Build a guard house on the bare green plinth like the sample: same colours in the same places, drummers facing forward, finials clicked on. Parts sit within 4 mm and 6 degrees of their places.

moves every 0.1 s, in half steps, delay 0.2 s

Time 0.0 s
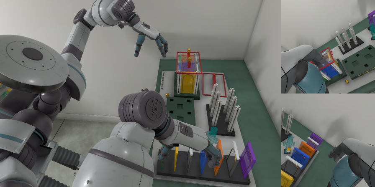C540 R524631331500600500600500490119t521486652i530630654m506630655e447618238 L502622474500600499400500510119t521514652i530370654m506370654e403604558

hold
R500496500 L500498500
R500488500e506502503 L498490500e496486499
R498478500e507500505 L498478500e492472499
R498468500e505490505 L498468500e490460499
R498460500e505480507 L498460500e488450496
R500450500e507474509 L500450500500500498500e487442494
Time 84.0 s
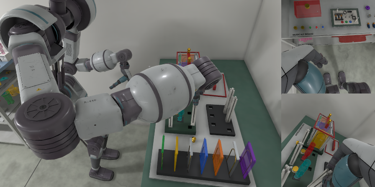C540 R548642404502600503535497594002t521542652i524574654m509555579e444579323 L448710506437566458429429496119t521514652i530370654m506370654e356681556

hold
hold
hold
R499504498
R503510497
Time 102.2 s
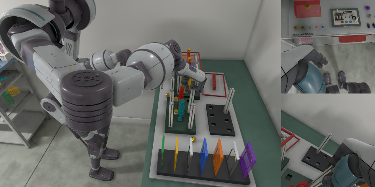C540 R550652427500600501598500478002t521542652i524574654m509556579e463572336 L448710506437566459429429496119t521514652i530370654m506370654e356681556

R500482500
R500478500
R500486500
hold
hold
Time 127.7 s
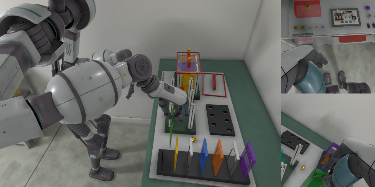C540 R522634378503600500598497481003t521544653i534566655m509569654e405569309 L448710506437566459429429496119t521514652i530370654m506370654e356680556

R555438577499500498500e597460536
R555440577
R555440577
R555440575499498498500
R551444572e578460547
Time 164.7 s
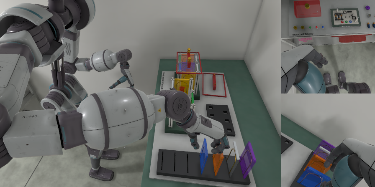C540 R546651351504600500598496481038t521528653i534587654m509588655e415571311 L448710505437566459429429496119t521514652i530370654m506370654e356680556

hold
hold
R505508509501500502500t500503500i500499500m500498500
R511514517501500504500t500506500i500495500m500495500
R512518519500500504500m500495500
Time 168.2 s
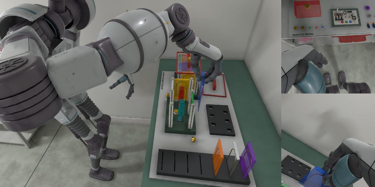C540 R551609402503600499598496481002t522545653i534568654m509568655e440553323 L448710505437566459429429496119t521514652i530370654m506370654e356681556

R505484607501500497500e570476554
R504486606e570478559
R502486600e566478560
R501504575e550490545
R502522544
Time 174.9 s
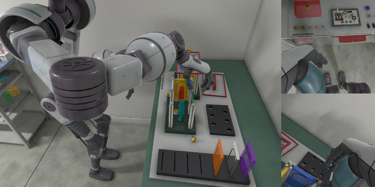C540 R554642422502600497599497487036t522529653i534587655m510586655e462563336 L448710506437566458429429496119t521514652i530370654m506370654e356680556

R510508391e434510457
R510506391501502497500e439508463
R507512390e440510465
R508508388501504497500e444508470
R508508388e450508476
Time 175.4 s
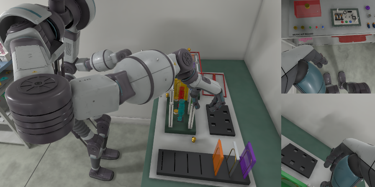C540 R556644393503600498599497485037t522529653i534587655m510587655e445565324 L448710506437566458429429496119t521514652i530370654m506370654e356680556

R509510389e450508476
R510508391500502500500e456506480
R508510392502504499500e462508485
R508506398501504497500e467506487
R506518421e477508492
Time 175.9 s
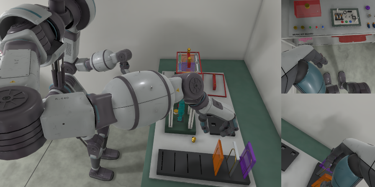C540 R558647364503600499598496482037t522529653i534587655m510587655e431567317 L448710506437566458429429496119t521514652i530370654m506370654e356681556

R504528449e490510495
R504516477
hold
hold
hold
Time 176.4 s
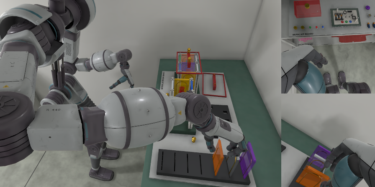C540 R559651349504600500598496481037t522529653i534587655m510587655e426569315 L448710505437566459429429496119t521514652i530370654m506370654e356681556

hold
hold
R505506509t500501501i500498500m500498500
R509512518501500504500t500504501i500495500m500495500
R512518519m500495500
R510520515499502503500t499506500i500495500m500495500
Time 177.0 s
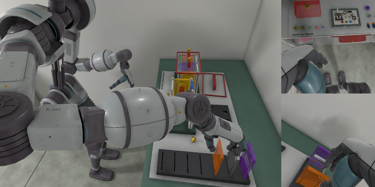C540 R560651349505600500598495481037t522529653i534587655m509586655e427569315 L448710505437566459429429496119t521514652i530370654m506370654e356681556

R506524510499502503500t499506500i500495500m500495500
R504524509501500502500t500505500i500495500m500495500
R502516506t500505500i500495500m500495500
Rt500506500i500495500m500495500
Rt500506500i500495500m500495500
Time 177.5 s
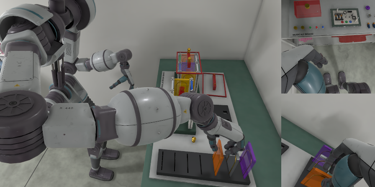C540 R562657353502600500598498480020t521537654i534578655m509578655e432571317 L448710506437566459429429496119t521514652i530370654m506370654e356681556

Rt500506500i500495500m500494500
Rt500506500i500495500m500494500
Rt500503500i500494500m500497500
Rt500501499i500494500m499500499
R500496500t500506498i499498499m499496498
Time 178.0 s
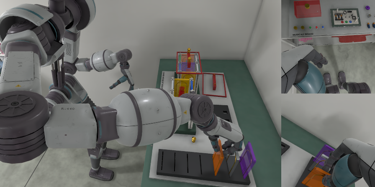C540 R562657353502600500598498480006t521545654i534571655m510571655e432571317 L448710506437566459429429496119t521514652i530370654m506370654e356681556

R500478500t501514496i499497498m499493498
R500460500500498500500t502520494i498494497m499491497
R498446505500490500500t502520493i498492497m499491496e488478496
R492446514500480500500e485476495
R487450528499470498500t502518494
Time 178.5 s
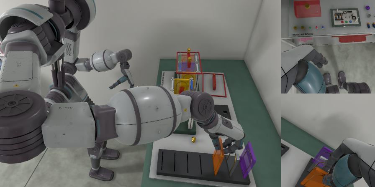C540 R562653353502600500598498481003t521546654i534569655m509570655e431570317 L448710505437566459429429496119t521514652i530370654m506370654e356681556

R478460538500466500500
R476462543500464500500
R477462545502462499500
R476462548502462499500
R475462546503462501500
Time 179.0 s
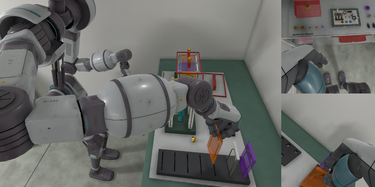C540 R558641361503600500600497507002t521546654i533569655m509569655e426566315 L448710506437566458429429496119t521514652i530370654m506370654e356681556

R477462545503462501500e496488500
R477462545503462501500
R476462548500462500500
R476464548501462502500
R477462545503462501500
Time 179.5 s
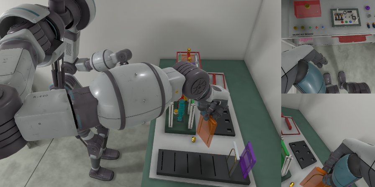C540 R552631373503600501591497541002t521546654i533569655m509569655e424564314 L448710506437566458429429496119t521514652i530370654m506370654e356681556

R477462545503462501500
R477462545503462501500
R477464547503462501500t501518494e516488507
R477464545503462501500e521488509
R477462547501462502500
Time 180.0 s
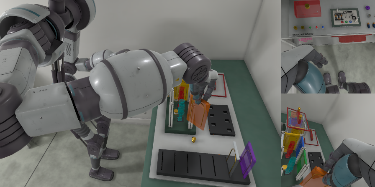C540 R545621386503600503572496569002t521546654i533569655m509569655e425563315 L448710506437566459429429496119t521514652i530370654m506370654e356681556

R477464547501462502500
R477462545501462502500
R477462545501464502500
R477468545501464502500
R481486539503466501500
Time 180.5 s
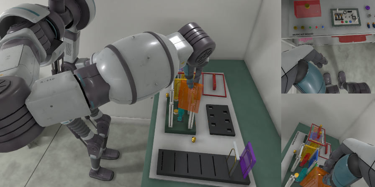C540 R539611398502600504544495590002t521546654i533569655m509569655e431561317 L448710506437566459429429496119t521514652i530370654m506370654e356680556

R487506528503472503500e526502512
R492512514
R498504505501496502500
hold
R500498500
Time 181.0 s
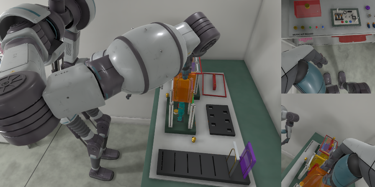C540 R535608406500600506520494598002t521546654i533569655m509569655e437561320 L448710506437566459429429496119t521514652i530370654m506370654e356680556

hold
Rt500517494i499491496
hold
R502500499500498500500
R502500499499496498500
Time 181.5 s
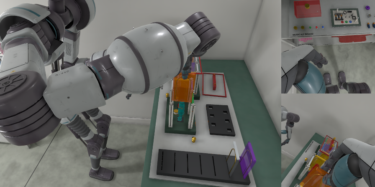C540 R534608407500600506520494598002t521546654i533569655m509569655e437561320 L448710506437566459429429496119t521514652i530370654m506370654e356680556

R502500499499494498500
hold
R502500499500496500500
R502500499500496500500
R502504499
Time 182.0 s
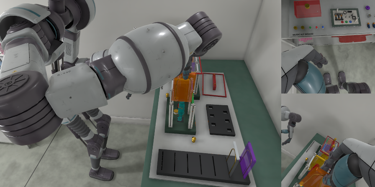C540 R535608406501600506516494598002t521546654i534569654m509569655e438561321 L448710506437566459429429496119t521514652i530370654m506370654e356680556

R500510500
R499512498
R499512498
R500512500
R500512500
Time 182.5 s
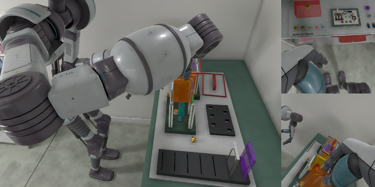C540 R535609406501600506515494599002t521546654i534569654m509569655e439562321 L448710506437566459429429496119t521514652i530370654m506370654e356680556

R500512500
R500512500
R500512500
R500510500
R500510500
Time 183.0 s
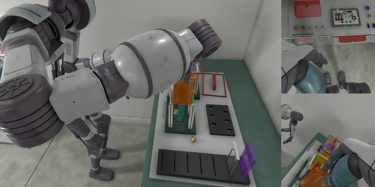C540 R535613406501600506515494599002t521546654i534569654m509569655e439563321 L448710506437566459429429496119t521514652i530370654m506370654e356680556

R500508500
hold
hold
R498522501
R500548500e499512498
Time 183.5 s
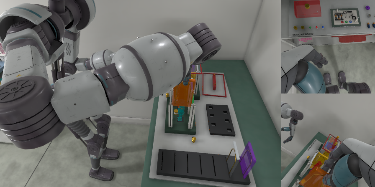C540 R535615406501600506515494599002t521546654i534569654m509569655e439564321 L448710506437566459429429496119t521514652i530370654m506370654e356680556

R500566500e502516499
R502568499e502520499
R500572500e503526501
R500574500e503528501
R500572500e503526501
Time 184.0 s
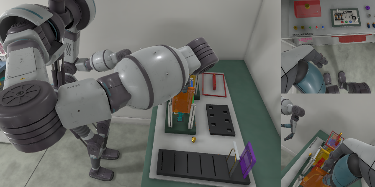C540 R535627406500600506515494599002t521546654i534569654m509569655e439568320 L448710506437566459429429496119t521514652i530370654m506370654e356681556

R500572500e505526502
R500562500e505522502
R500546500
R500532500
R497530499
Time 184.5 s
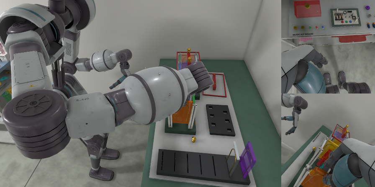C540 R535646406500600506515494599002t521546654i534569654m509569655e440575321 L448710506437566459429429496119t521514652i530370654m506370654e356681556

Rt504516494i498494498
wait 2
Rt503511497i499495499m500494498
Rt501504499i500498499m500498499
Rt500499500i500500499m499500500
Ri500501500m500501500
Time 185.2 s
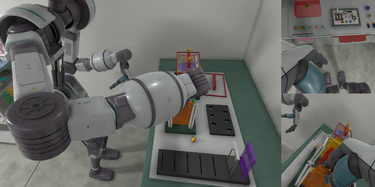C540 R535649406501600506515494599000t520549652i533567654m509568654e440576321 L448710506437566458429429496119t521514652i530370654m506370654e356681556

R500502500i500501500m500501500
R500492500t500500499i500502500m500501500
R500474500t500497500i500503500m500503500
R502458499t501492500i500507500m500508499
R507456491500510500500t501488501i500511501m500511500
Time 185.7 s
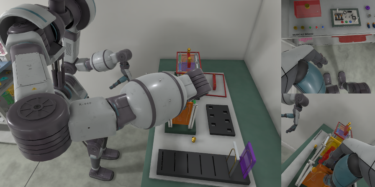C540 R535650406501600506515494599002t520547652i533569654m508570654e440577321 L448710505437566459429429496119t521514652i530370654m506370654e356681556

R513464478500524500500t501487501i500513501m500512500e479476489
R521480464500532500500t501489501i500511501m500510501
R527496453500536500500
R532508449500538500500
R532508449500538500500
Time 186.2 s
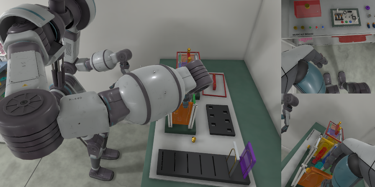C540 R538641402502600505529494596032t521532653i533584655m508584654e437572319 L448710506437566458429429496119t521514652i530370654m506370654e356681556

R532506449499538498500
R532506449499538498500e480488493
R530506450499538498500
R532506449499538498500
R532510449500538500500
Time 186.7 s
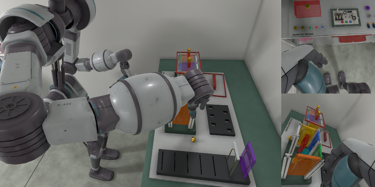C540 R546643388503600505560495580037t521529653i533587655m508587655e431571317 L448710506437566458429429496119t521514652i530370654m506370654e356681556

R533506451499538498500
R533504451497538499500
R532506449497538499500e500484500
R532506449499538498500e503484501
R532506449499538498500
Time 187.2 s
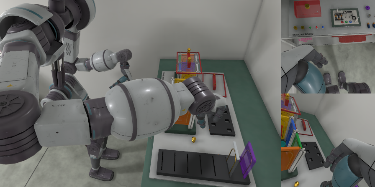C540 R555644375504600503584495555037t521529653i533587655m508587655e429569316 L448710505437566459429429496119t521514652i530370654m506370654e356680556

R532504449497538499500
R532506449498538501500
R533506451498538501500
R533508451497538499500
R534506450497538499500
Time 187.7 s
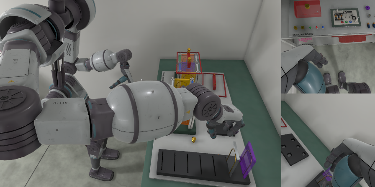C540 R563646361504600502597495523037t521529653i533587655m508587655e431567317 L448710506437566459429429496119t521514652i530370654m506370654e356681556

R533508451499538498500e523496510
R527516460499534498500
R520524469497530499500
R509520484498518501500
hold
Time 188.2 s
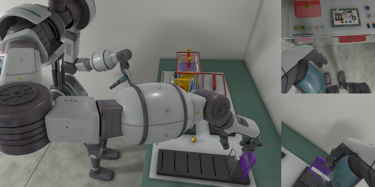C540 R572648349505600501599495489037t521529653i533587655m508587655e436566319 L448710506437566459429429496119t521514652i530370654m506370654e356681556

R500500500
hold
hold
hold
R505508509499500503500t500505500i500495500m501496500
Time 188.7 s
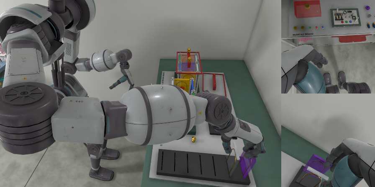C540 R573650347505600500598495481037t521529653i533587655m508587655e437567320 L448710506437566459429429496119t521514652i530370654m506370654e356681556

R509514518500502504500t500507500i500494500m501495500
R512518521i500494500m500494500
R510518515501500502500t500505500i500494500m500494500
R507522512t500505500i500494500m500494500
R504524509501500502500t500505500i500494500m500494500
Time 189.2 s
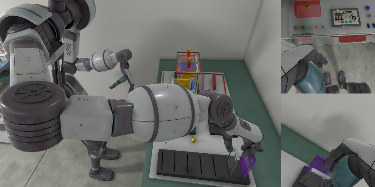C540 R574653350502600499598497480025t521536653i533581655m509581655e441568321 L448710506437566459429429496119t521514652i530370654m506370654e356681556

R501518504t500505500i500493500m500494500
Rt500505500i500493500m500494500
Rt500505500i500493500m500494500
R500498500t500505499i500493499m500494499
Rt500501499i500497499m500497499
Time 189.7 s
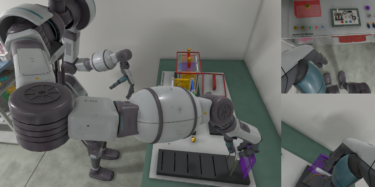C540 R575657351501600500598499481007t522543654i534570655m509571655e443570322 L448710506437566459429429496119t521514652i530370654m506370654e356681556

Rt500507497i499496498m500497498
R500494500t501514496i499494498m499495498e503492501
R500478500t502519494i498492497m499493496e500486500
R500460500e495482498
R498448501i498491497e492480497
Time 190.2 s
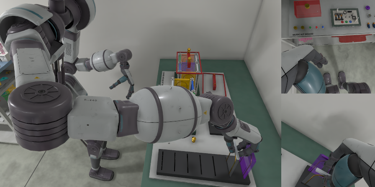C540 R575656351501600500598499481003t521544653i534567655m509569655e443569323 L448710506437566459429429496119t521514652i530370654m506370654e356681556

R499436503e490476497
R495420508m499493497e485470495
R489406515e483466494
R477408530500500500500e480470493
R468408544e476468492
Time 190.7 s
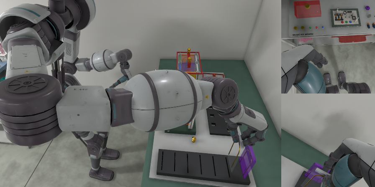C540 R575639352502600500598498480003t521545653i534567655m509569654e441563322 L448710505437566459429429496119t521514652i530370654m506370654e356681556

R456426560e476472492
R447442569e478476493
R444456577498500501500e481480495
R441462581e483482496
R440470583e489484498
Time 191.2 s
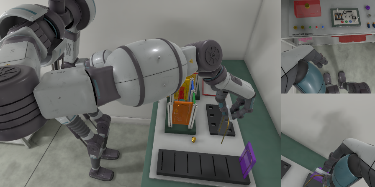C540 R564620367503600500598497480003t521545653i534567655m509569654e434556319 L448710506437566458429429496119t521514652i530370654m506370654e356681556

R440472583e490486497
R440468585502500499500e496484501
R438472584e502480506
R438468584
R438470584
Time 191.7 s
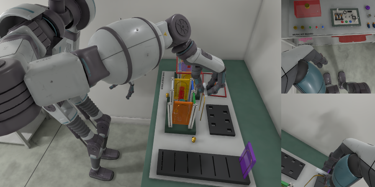C540 R548611388504600499598496480003t521545653i534567655m509569654e431552319 L448710506437566459429429496119t521514652i530370654m506370654e356681556

R440470585
R440470585500498500500e522470519
R440482583e525470520
R445494575e527476520
R464520550e524494512
